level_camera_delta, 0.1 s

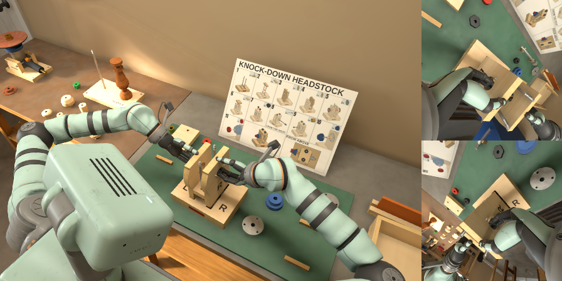R 1 697 547, -83 1 56, 0 100 -1, 30, tips 14 19 104, 20 61 105, 8 61 105. L -69 719 592, 82 2 -57, -6 -99 -12, 30, tips 19 -18 104, 19 -61 106, 6 -60 106. Base. Camera 908, -2 74 68, 100 3 0

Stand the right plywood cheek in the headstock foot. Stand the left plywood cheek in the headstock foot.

R499499500500500500485t505543477i498479493m497478490 L500504500500500500485t502457477i499523493m498520492 B500500500
